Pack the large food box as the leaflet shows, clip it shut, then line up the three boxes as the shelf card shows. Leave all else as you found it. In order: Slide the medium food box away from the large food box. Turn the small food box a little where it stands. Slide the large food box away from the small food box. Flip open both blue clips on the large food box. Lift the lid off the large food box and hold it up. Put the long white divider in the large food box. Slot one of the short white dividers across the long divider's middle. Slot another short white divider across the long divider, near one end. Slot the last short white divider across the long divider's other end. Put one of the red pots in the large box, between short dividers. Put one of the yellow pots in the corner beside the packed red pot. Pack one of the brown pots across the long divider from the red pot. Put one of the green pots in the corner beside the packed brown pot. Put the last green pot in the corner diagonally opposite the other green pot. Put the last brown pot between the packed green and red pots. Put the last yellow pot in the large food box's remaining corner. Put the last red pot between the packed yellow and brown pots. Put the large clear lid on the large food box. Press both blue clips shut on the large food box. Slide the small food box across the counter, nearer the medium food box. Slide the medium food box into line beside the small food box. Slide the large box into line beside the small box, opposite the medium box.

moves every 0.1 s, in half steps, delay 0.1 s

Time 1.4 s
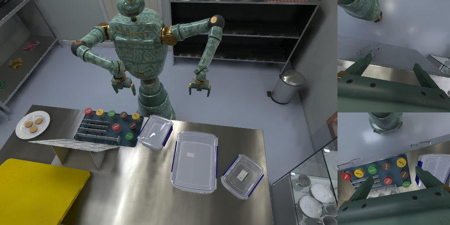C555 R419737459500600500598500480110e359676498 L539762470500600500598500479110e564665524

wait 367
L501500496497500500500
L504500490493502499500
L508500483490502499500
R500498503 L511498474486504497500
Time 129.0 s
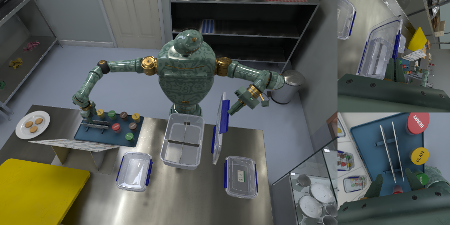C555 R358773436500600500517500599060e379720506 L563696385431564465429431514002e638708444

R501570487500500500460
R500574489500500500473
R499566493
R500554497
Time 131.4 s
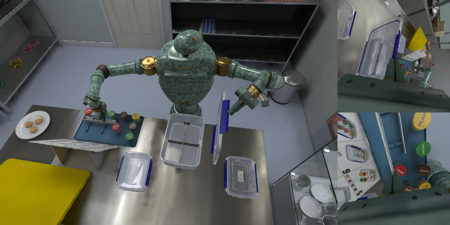C555 R385761423499600500518500598002e380721494 L563696385431564465429431513002e638708444

R613502460e517500432
R612500461500502497500
R612500461
R612502461
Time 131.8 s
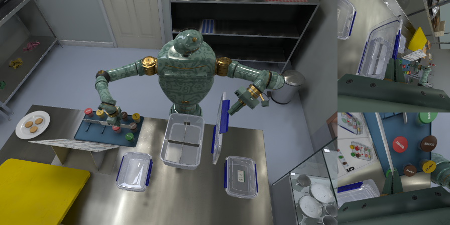C555 R410762414499600500518500598002e383721479 L563696385431564465429431513002e638708444

R612502461500500500500
R610500460
R610500460
R609500461499502499500
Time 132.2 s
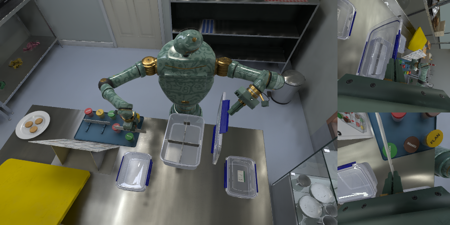C555 R435762404499600501519500598002e392720460 L563696385431564465429431513002e638708444

R612502461
R610502460
R610500460
R609500461
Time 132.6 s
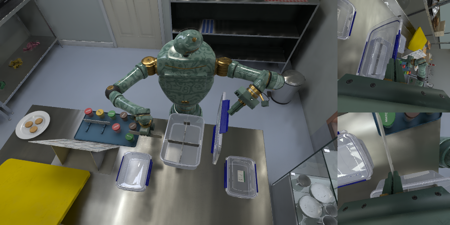C555 R460763395499600501520499598002e408719443 L563696385431564465429431513002e638708444

R610500460
R610502460
R610502460499502499500
R610500460
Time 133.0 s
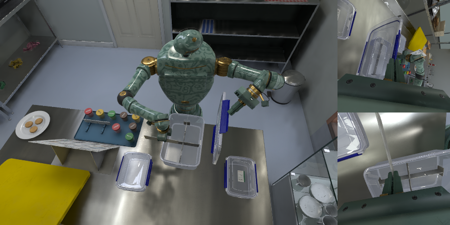C555 R484763385499600501520499598002e429717431 L563696385431564465429431513002e638708444

R610500460
R602500463
R562500477
R518500493
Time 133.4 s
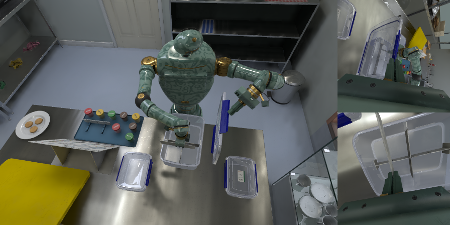C555 R508764376499600502521499598002e457717425 L563696385431564465429431513002e638708444

hold
hold
hold
hold
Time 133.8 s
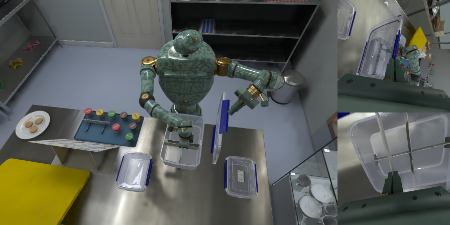C555 R510764375500600500521500598002e459717425 L563696385431564465429431514002e638708444

hold
hold
R499532501
R499568501
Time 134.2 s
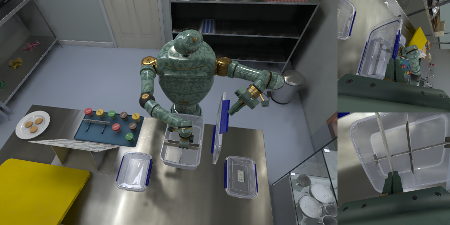C555 R510764375500600500521500598002e459717425 L563696385431564465429431513002e638708444

R499580501
R497574500
R499558501
R501538501
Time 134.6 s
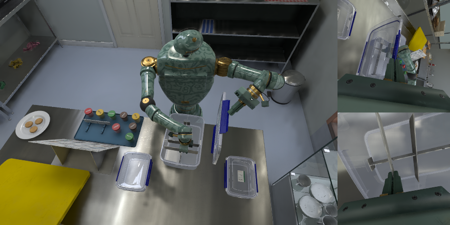C555 R510780375500600501521500598002e458727425 L563696385431564466429431513002e638708444

R501528501
R499524501
R499522501
R499522501
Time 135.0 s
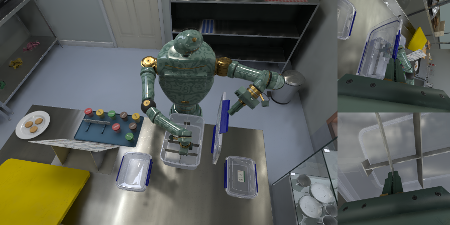C555 R510788375500600500520500598002e459731426 L563696385431564465429431513002e638708444

R500522503
R499522501
R500514500
R500506500500500500514
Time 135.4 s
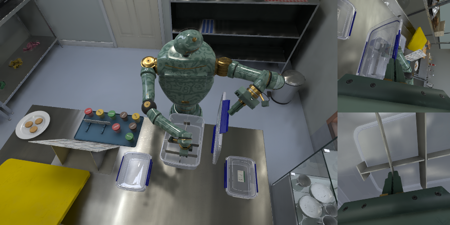C555 R510793375500600500520500598002e459734426 L563696385431564465429431514002e638708444

hold
hold
hold
hold
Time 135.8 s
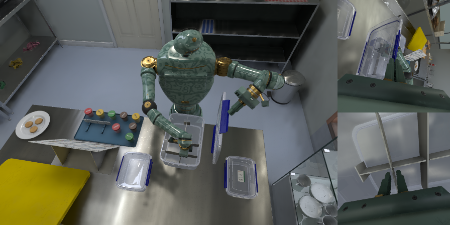C555 R510794375500600500520500598016e460735426 L563696385431564465429431514002e638708444

hold
R499500501
R499490501
R500444503
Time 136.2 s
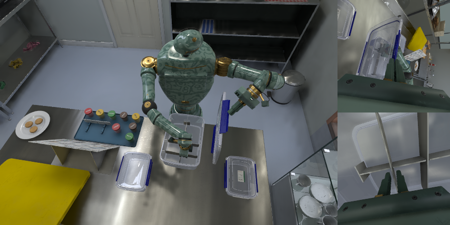C555 R510794375500600500520500598016e459735426 L563696385431564465429431513002e638708444

R499396501
R499376501
R496380504500500500503
R476400513
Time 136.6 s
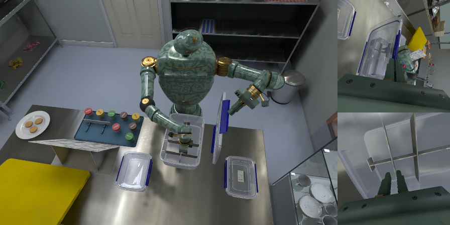C555 R510776375500600500521500598016e458725425 L563696385431564465429431514002e638708444

R451426524500500500503
R420458539
R397484547501500501504
R387496551503498500500
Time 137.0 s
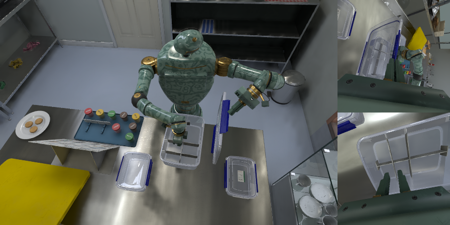C555 R500760380500600499521501598022e444715426 L563696385431564466429431514002e638708444

R386498553503498500504
R384498554
R383498556503500500503
R384500554
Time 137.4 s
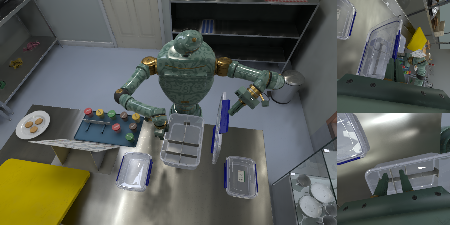C555 R475759392500600499520501598030e418715436 L563696385431564466429431514002e638708444

R383500553501498501504e410512574
R384500554e418514580
R384500554501500501504
R384500554
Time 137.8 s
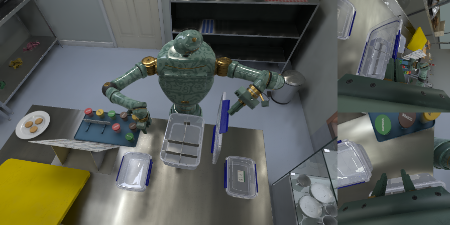C555 R450759404500600499519501598037e398718453 L563696385431564466429431514002e638708444

R384500554503500500504
R383498553503498500500
R383498553501498501504
R384500554
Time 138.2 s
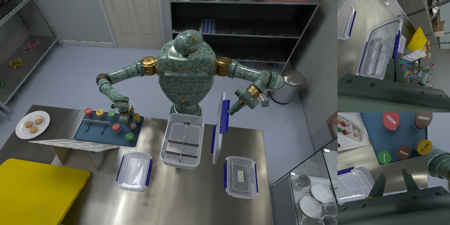C555 R424759415501600499519501598045e385719475 L563696385431564466429431514002e638708444

R384500554501500501504
R384500554
R386500553501498501504
R383500553
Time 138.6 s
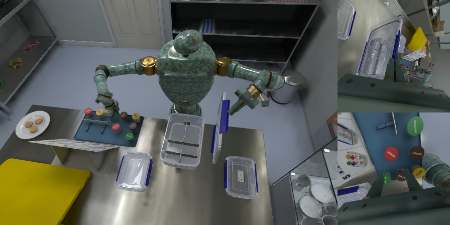C555 R399759427501600499518500598053e380720496 L563696385431564465429431514002e638708444

R387502551501500501503
R393512551
R401526546
R417556539
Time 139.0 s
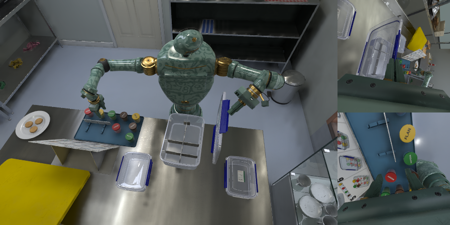C555 R374760439501600500517500598060e380719510 L563696385431564465429431514002e638708444

R434576530
R463554517
R489518506
hold
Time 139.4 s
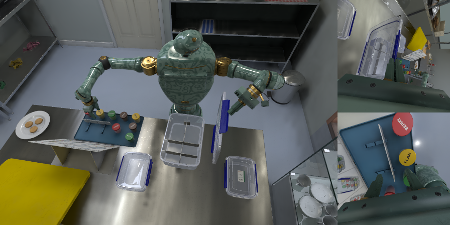C555 R360773446501600501517499598060e380719515 L563696385431564465429431513002e638708444

R500498500499500501500
R500500500
hold
hold
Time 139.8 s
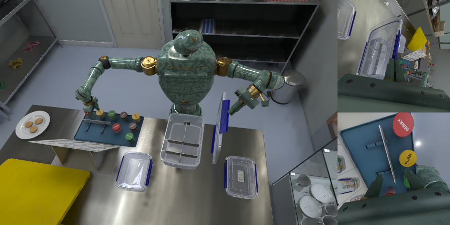C555 R360773446500600500517500598060e380719515 L563696385431564465429431514002e638708444

hold
R499534493500498500473
R499570484500498500460
R499576484500500500460
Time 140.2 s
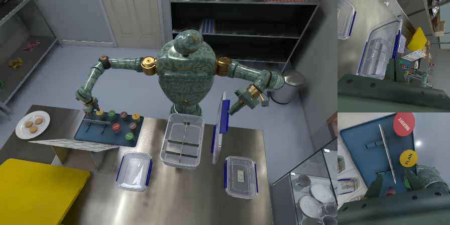C555 R360776445500600500517500599058e380719515 L563696385431564465429431514002e638708444

R499564490
R499552496
R499542499
R500526500
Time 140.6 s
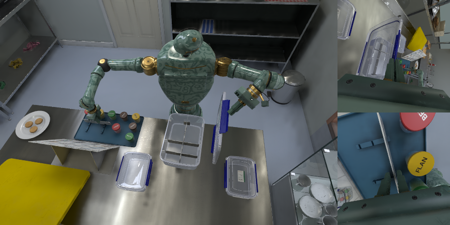C555 R360791443500600500517500599018e380721510 L563696385431564465429431513002e638708444

R500510500499500501482
hold
hold
hold
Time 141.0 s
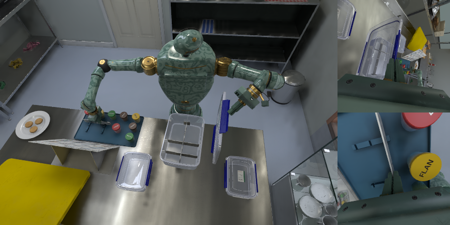C555 R360794443500600500517500599002e380721510 L563696385431564465429431514002e638708444

hold
R500446500500500500500
R501392501e499494518
R504374501e500496514
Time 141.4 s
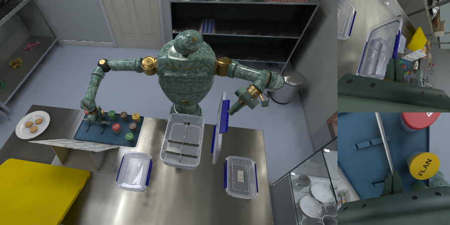C555 R360790442500600500517500599002e380721510 L563696385431564465429431513002e638708444

R510380501e500498500
R533404496
R558436490
R590466485
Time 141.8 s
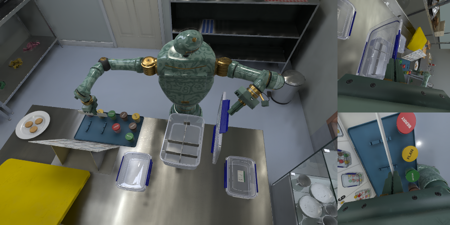C555 R363765442499600499517501599002e380720512 L563696385431564465429431513002e638709444

R613488482
R623500481
R627502480
R626502481500502497500
